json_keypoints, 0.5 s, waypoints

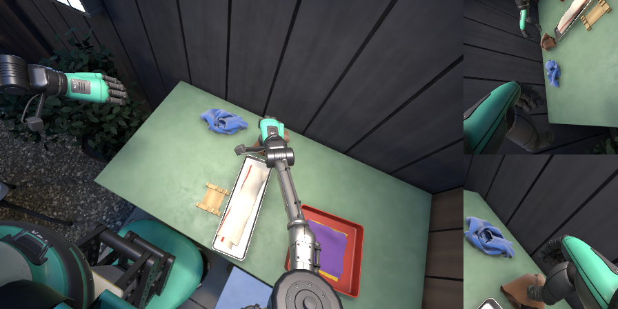R 647 -256 918, 28 13 -95, 87 39 30, 52, tips 15 14 124, 21 80 126, 4 81 126, -13 81 121, -27 82 109. L 467 196 1029, 44 23 -87, -46 89 1, 51, tips 15 -14 124, 21 -80 125, 4 -80 125, -13 -80 121, -27 -83 109. Base. Camera 238 -305 1560, 41 15 -90, 45 -89 5
{"right": {"points": [613.9, -271.7, 1032.1, 615.9, -270.3, 906.9, 678.3, -242.5, 928.8], "thumb": [15.4, 13.5, 124.5], "index": [20.7, 79.9, 125.6], "middle": [4.2, 80.8, 125.8], "ring": [-12.6, 80.6, 121.3], "little": [-27.1, 82.3, 109.0]}, "left": {"points": [414.9, 167.8, 1133.3, 450.6, 227.5, 1029.3, 483.8, 164.3, 1028.8], "thumb": [15.0, -13.6, 124.1], "index": [21.0, -79.9, 125.0], "middle": [3.7, -80.2, 125.1], "ring": [-12.8, -80.3, 121.4], "little": [-27.4, -82.5, 109.0]}, "base": [0.0, 0.0, 0.000]}

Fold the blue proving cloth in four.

{"right": {"points": [656.8, -211.9, 980.5, 664.9, -205.9, 855.6, 719.5, -167.2, 881.7], "thumb": [15.5, 13.2, 124.5], "index": [20.7, 80.0, 125.6], "ring": [-12.6, 80.4, 121.3], "little": [-27.1, 82.4, 109.0]}, "left": {"points": [414.8, 167.7, 1133.4, 450.5, 227.3, 1029.3, 483.6, 164.2, 1028.9], "thumb": [15.1, -13.6, 124.2], "middle": [3.8, -79.9, 125.1], "ring": [-12.8, -80.5, 121.4], "little": [-27.3, -82.7, 108.9]}, "base": [0.1, -0.1, 0.000]}
